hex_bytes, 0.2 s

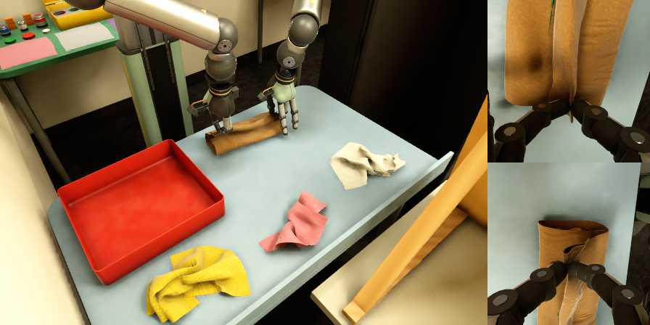R -82 626 776, -9 98 17, -59 -19 78, 0, tips 0 -10 145, 23 78 145, 0 6 147, -23 77 145. L 91 666 904, -13 97 18, -59 -23 78, 0, tips 0 11 145, 23 -84 143, 0 -6 146, -23 -81 144. Base. Camera 714, -1 70 71, 100 2 0

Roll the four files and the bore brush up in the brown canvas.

7F48497E382A8047FFFFF8008008008008008008008008008008008007F78538127C27FE800FFF800800800800800800800800800800800800800800800
